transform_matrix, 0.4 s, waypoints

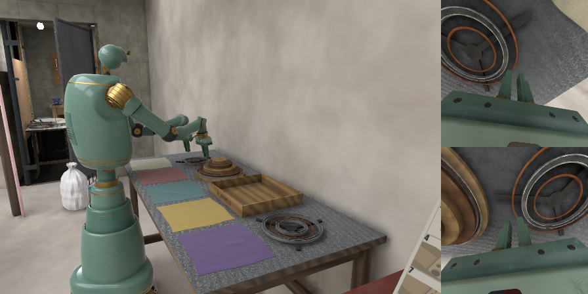R 588 -99 70, 18 2 -98, -15 99 -1, 13. L 558 101 70, 19 3 -98, -16 99 0, 12. Base. Camera -339 -1733 540, 52 83 -22, 84 -54 -1
right matrix: -0.972 -0.147 0.182 0.588 -0.147 0.989 0.018 -0.099 -0.182 -0.009 -0.983 0.070; gripper: 0.013
left matrix: -0.970 -0.156 0.186 0.558 -0.153 0.988 0.034 0.101 -0.189 0.005 -0.982 0.070; gripper: 0.012
base: 0.000 0.000 0.000

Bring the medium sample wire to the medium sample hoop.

right matrix: -0.971 -0.151 0.183 0.588 -0.150 0.988 0.020 -0.100 -0.184 -0.008 -0.983 0.018
left matrix: -0.970 -0.156 0.189 0.557 -0.152 0.988 0.032 0.102 -0.192 0.003 -0.981 0.019
